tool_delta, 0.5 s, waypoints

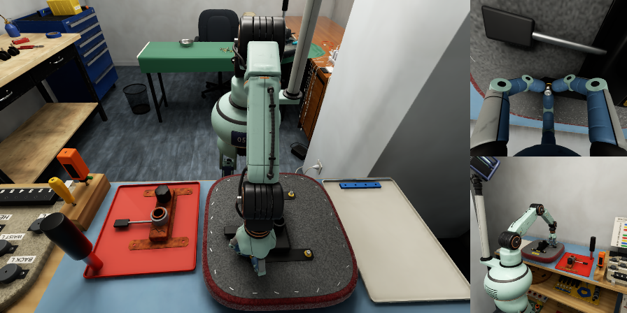R 55 606 256, 0 100 -1, 97 0 -26, 13, tips 0 -15 132, 13 7 132, -12 7 132. Base. Camera 679, 1 68 73, 100 -1 0

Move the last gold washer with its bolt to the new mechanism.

R500500501500500499507t500496500i502502500m497502500 B500500500
